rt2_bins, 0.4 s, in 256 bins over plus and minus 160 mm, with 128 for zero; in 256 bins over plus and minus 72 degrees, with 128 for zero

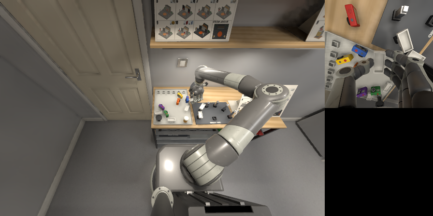R 609 -126 130, -4 -1 -100, -93 -36 5, 26, tips 0 -25 175, 30 24 178, 0 25 178, -30 25 178. Base. Camera 10 156 896, 55 -1 -84, -1 -100 0

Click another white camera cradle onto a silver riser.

0 124 47 136 128 128 123 237 128 128 128 128 128 128 128 128 128 128 128 128 128 128 128
